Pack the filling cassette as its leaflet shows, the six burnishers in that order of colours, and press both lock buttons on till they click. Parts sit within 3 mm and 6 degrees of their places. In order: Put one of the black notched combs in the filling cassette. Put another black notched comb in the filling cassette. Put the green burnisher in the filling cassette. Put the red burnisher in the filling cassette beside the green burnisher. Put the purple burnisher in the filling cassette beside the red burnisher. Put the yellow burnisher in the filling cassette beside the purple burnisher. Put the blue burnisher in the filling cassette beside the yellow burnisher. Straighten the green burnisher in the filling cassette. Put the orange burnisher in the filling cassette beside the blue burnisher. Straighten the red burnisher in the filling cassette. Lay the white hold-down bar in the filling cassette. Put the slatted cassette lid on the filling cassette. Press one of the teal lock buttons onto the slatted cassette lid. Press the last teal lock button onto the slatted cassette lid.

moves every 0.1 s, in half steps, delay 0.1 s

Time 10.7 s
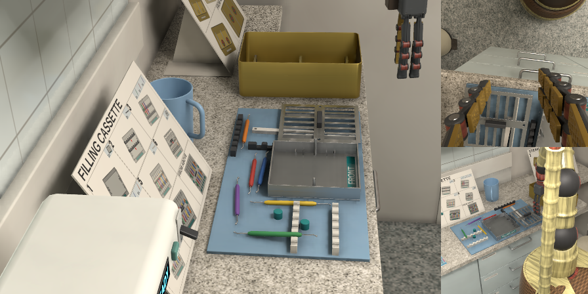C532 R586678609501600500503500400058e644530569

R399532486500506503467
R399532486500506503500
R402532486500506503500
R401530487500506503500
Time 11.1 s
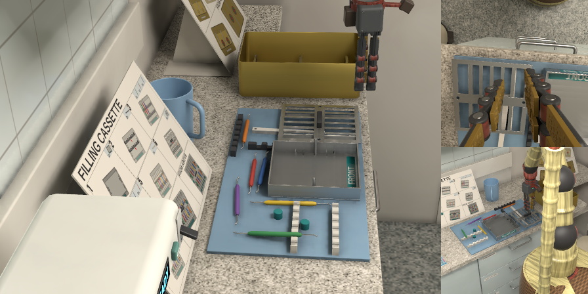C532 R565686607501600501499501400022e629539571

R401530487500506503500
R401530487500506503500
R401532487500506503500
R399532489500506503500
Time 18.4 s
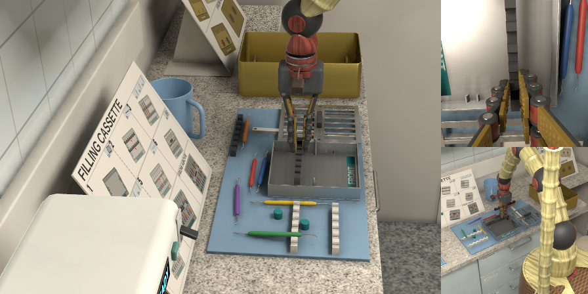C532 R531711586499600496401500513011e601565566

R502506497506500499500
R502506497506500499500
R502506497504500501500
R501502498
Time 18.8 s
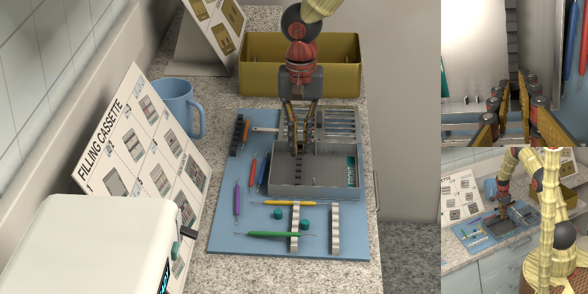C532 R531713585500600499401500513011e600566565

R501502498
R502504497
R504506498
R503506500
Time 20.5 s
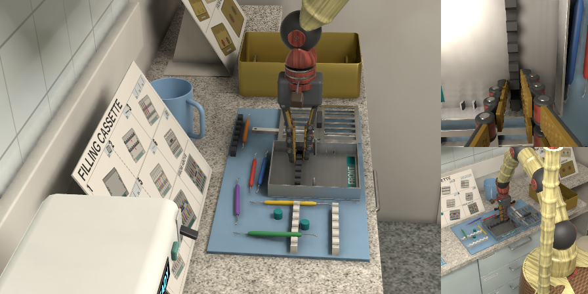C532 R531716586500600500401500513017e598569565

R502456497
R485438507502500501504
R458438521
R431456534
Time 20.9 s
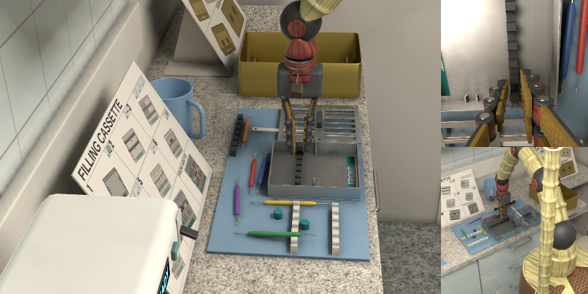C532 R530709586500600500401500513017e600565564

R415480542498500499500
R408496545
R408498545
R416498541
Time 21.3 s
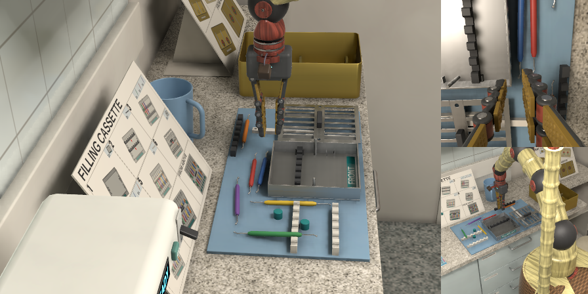C532 R513704594501600499401501513021e594574568

R427504536
R448514527
R473520513
R493516503
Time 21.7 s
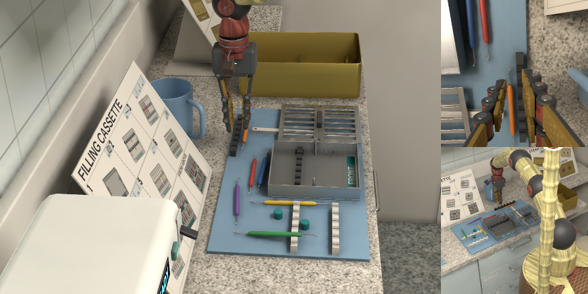C532 R497706603501600499401501513021e587590572

hold
hold
hold
hold
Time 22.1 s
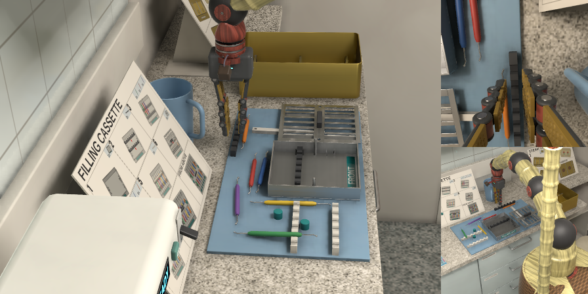C532 R496708603500600500401500513021e586593573

R502510497
R502522497
R505530496
R504528498
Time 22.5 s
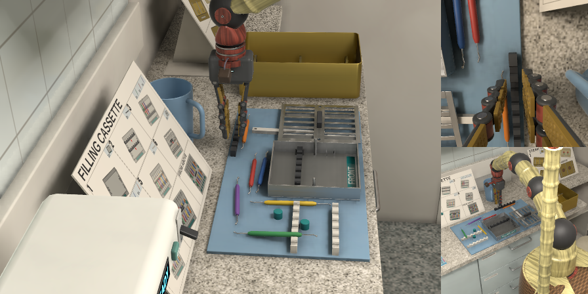C532 R496711603500600500401500513021e585595573

R504522498
R504514498
R504506498
hold
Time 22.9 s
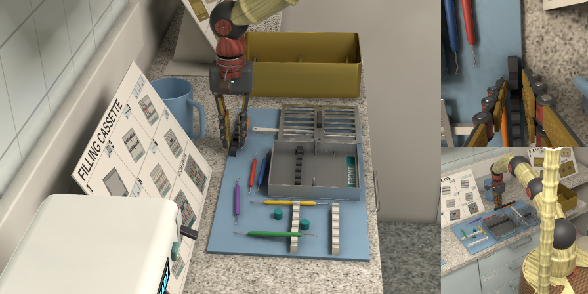C532 R496717603500600500401500513021e585598573

hold
R504494498500500500486
hold
hold
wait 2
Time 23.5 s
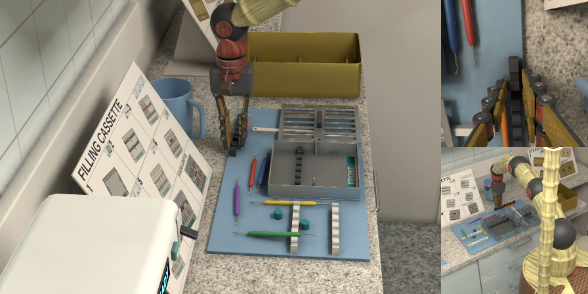C532 R496717603500600500401500513020e585598573

hold
hold
hold
R502492497
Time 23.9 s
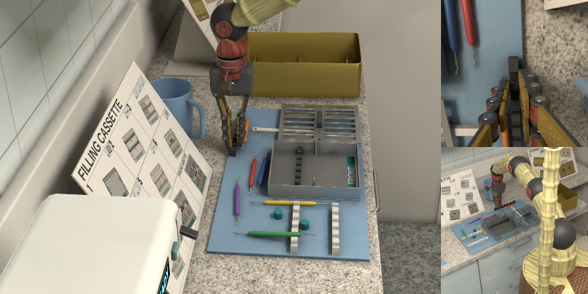C532 R496717603500600500401500513012e585598573

R502476497
R505452496
R523430482
R544422463
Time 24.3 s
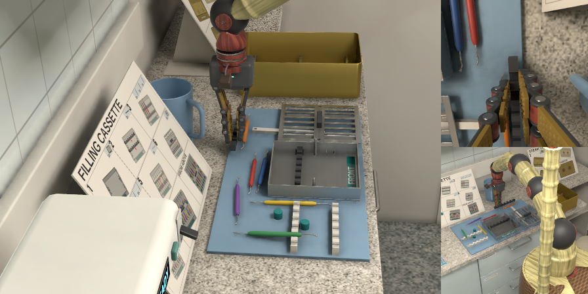C532 R497710602500600500401500513011e587590572

R567442442
R582470428
R589494421
R588498423
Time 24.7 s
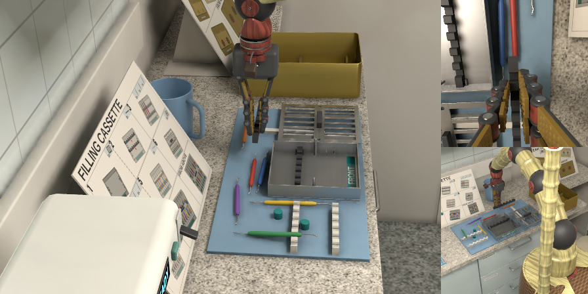C532 R510702590499600500401499513011e593574566

R587498424
R588496423
R589496421
R588498423
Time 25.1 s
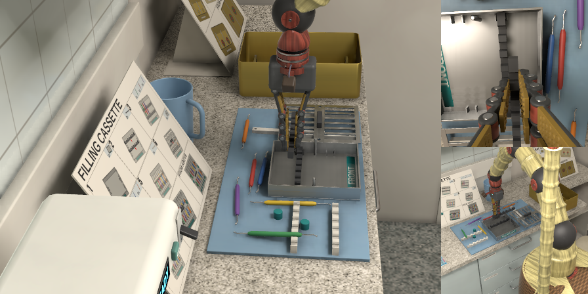C532 R528703574499600500401499513011e601561558

R580506430
R569514442
R544524463
R519524484500500500500
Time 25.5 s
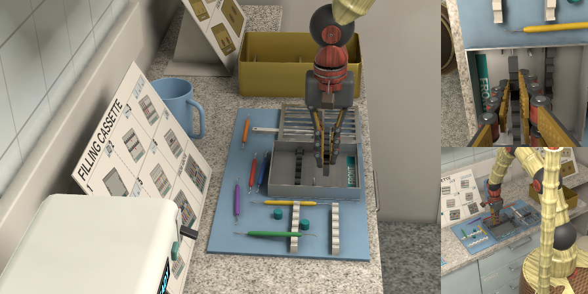C532 R543705560500600500401499513011e608554551

R505516496
hold
hold
hold
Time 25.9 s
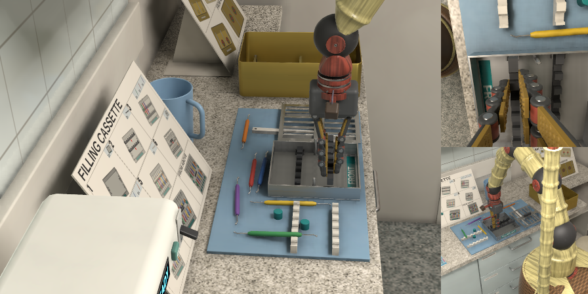C532 R544709559500600500401500513011e607555550

hold
hold
R503498500503500500500
R503500502506500499500
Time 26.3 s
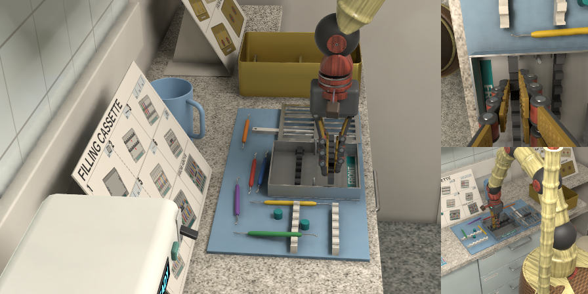C532 R544708559500600500401500513011e607555550

R503502502506500499500
R503504502
R504504498
R502502494
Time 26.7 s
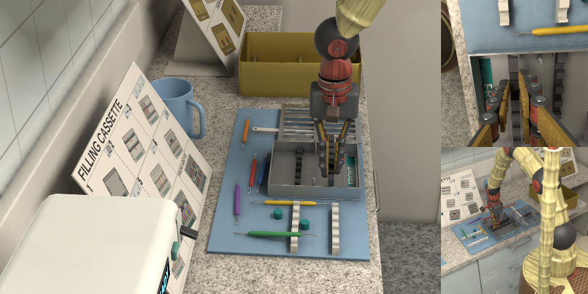C532 R545710559500600503401500513011e606556549

R500500493
R501504496
R502506497
R503508500497500500500
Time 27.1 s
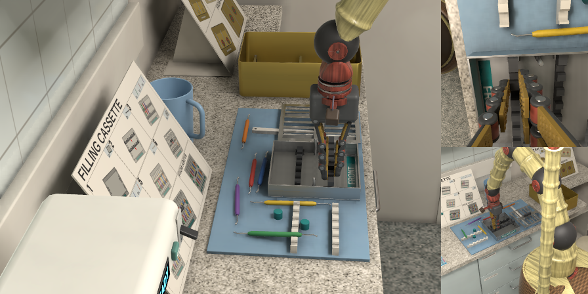C532 R544711559500600503401500513012e605557549

R503508500496500502500
R503510500496500502500
R503506500
R503504500
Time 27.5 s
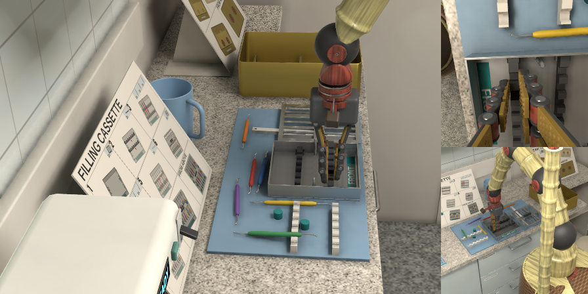C532 R544713559499600501401499513011e605558550

R503504500
R503504500
R503506500
R501506498
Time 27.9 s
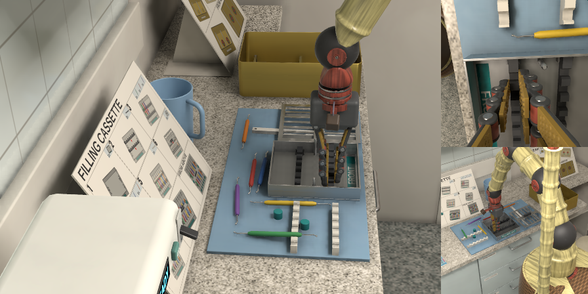C532 R545715559500600500401500513011e604559550

R501504498
R503504500
R503502500
hold
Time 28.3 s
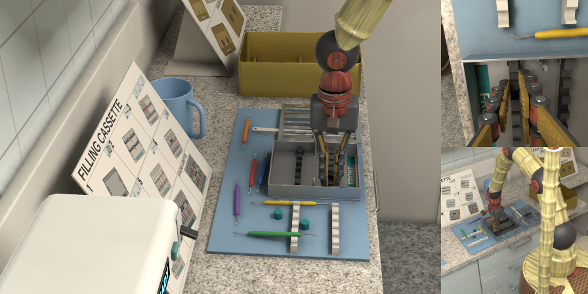C532 R545717559499600500401499513011e603560550

R501498498500500500500
hold
hold
R503498500500500500510
R503498500500500500505
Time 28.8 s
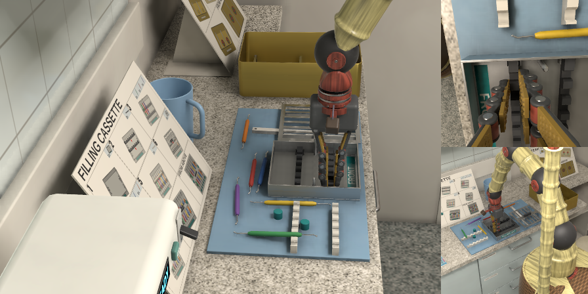C532 R544717559500600500401500513011e603561550

hold
hold
hold
hold
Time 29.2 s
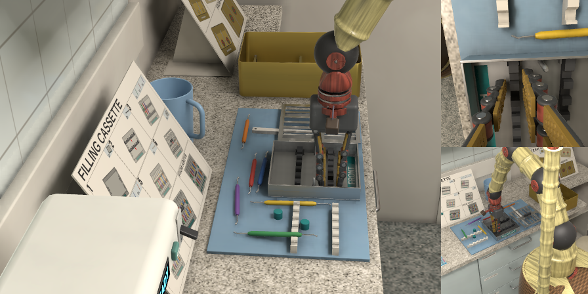C532 R544717559500600500401500513021e603561550

hold
hold
R501492498
R501484498
R503468500
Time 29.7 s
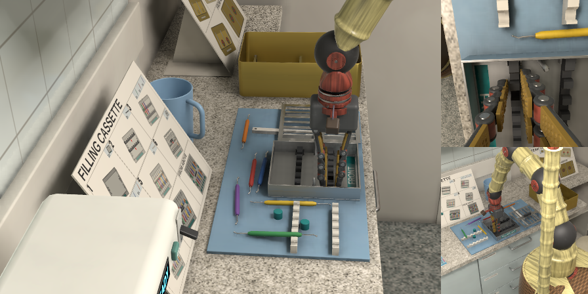C532 R544716559500600500401500513017e604560550

R503448500
R492442487500490500500
R476452465500472500500
R458470445500452500500
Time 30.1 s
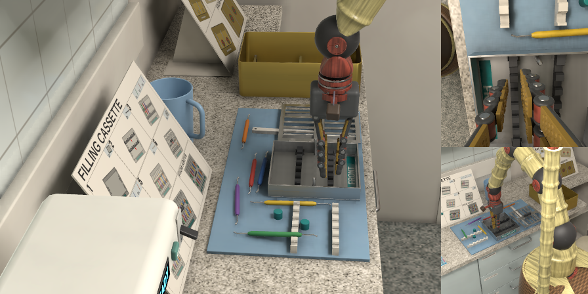C532 R543707557499600500400499508017e607554548

R451486435500440500500
R450496432500434500500
R451496435500432500500
R451494435500430500500
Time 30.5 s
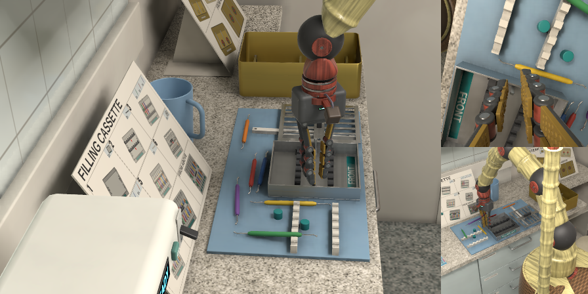C532 R532705544500600500407500464017e603557540

R452496436498430499500
R452498436497432500500
R451496435499432502500
R454502437499434502500
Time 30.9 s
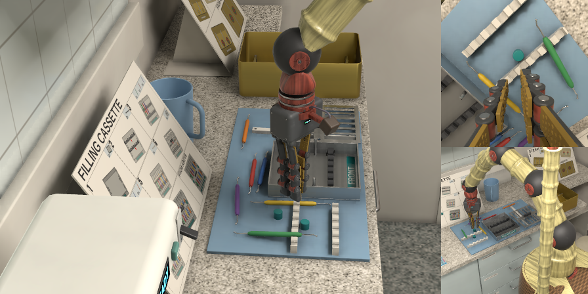C532 R523704532500600500431500428017e599562535

R456510441499436502500
R469520458500450500500
R484522478499474502500
R496516495
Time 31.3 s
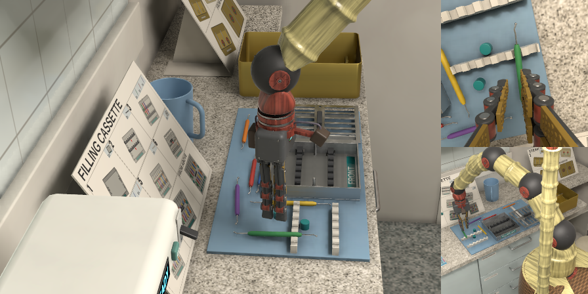C532 R513707519501600501471501404017e593570528

hold
hold
hold
R502498501
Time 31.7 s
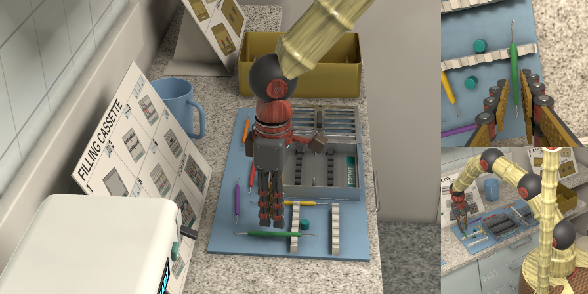C532 R513709519500600500472500404017e593571528

hold
hold
R500498503
hold
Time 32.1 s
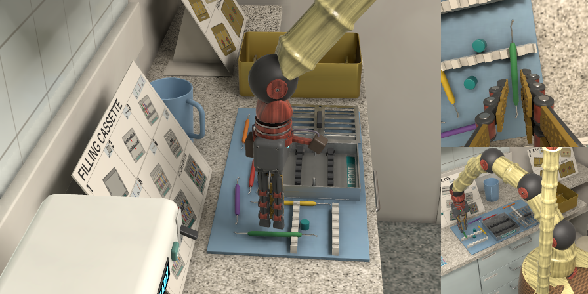C532 R513709519500600500472500404017e593571528

R502496504
hold
hold
R504510501
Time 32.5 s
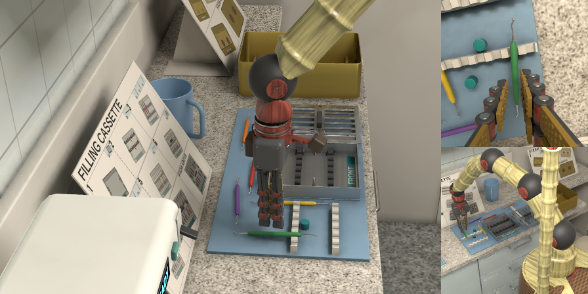C532 R513709519499600500472500404017e592571528

R504522498500498500500
R506532499
R503530500
R503524502
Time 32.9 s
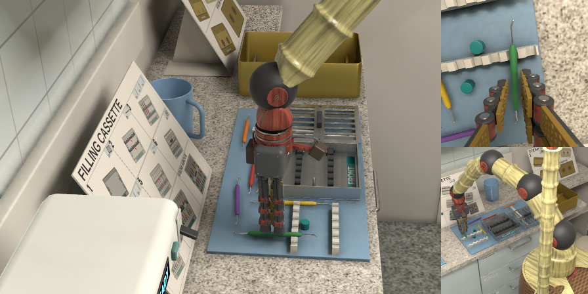C532 R513714519500600500473500404017e591574528

R502514501
R503506502
hold
hold
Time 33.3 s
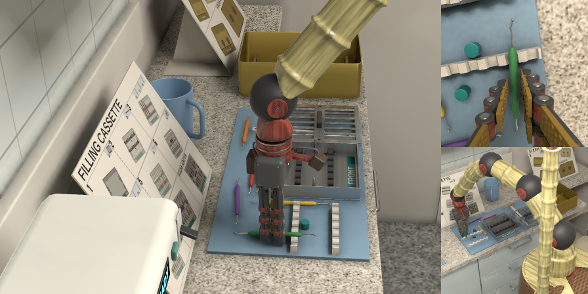C532 R513718519500600500473500404017e590577527

R502496501500500500483
R502496501
hold
hold
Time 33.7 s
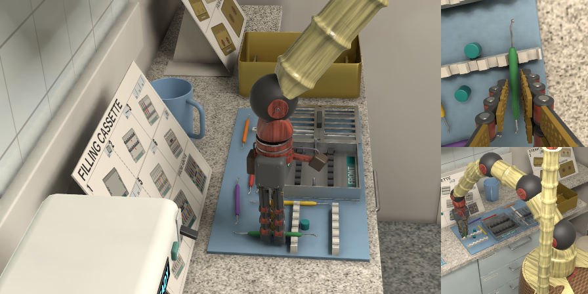C532 R513718519500600500473500404015e590577527

hold
hold
hold
hold
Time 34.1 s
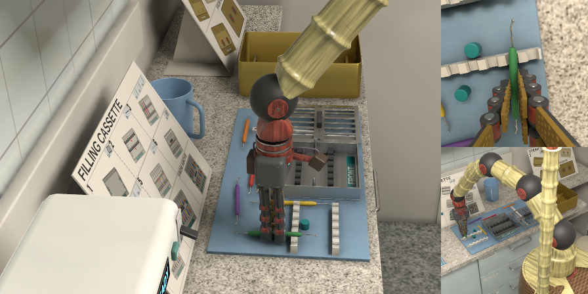C532 R513718519500600500473500404009e590577527

R502492501
R502476501
R505454506500498500500
R518436530500496500500
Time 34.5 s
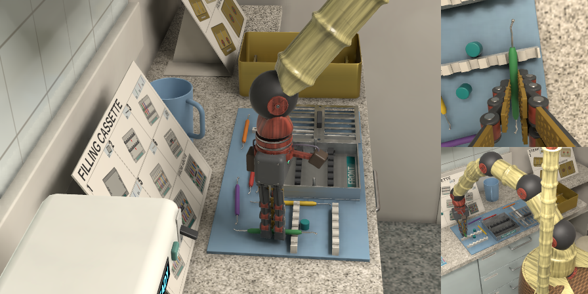C532 R513715519499600500473500404009e590575527

R533432556500494500500
R549454580500492500500
R557480595500490497500
R559498602500490497500
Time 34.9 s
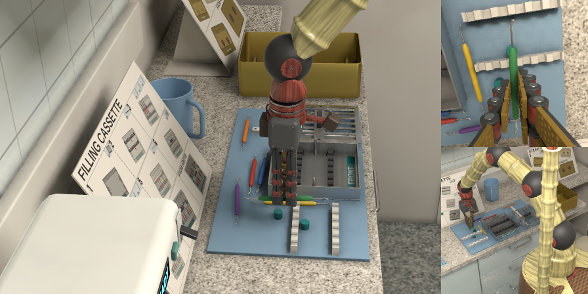C532 R521705531499600500478500402009e597564533

R556498600501490498500
R555500591501490498500
R550500581501492498500
R536508556501494498500
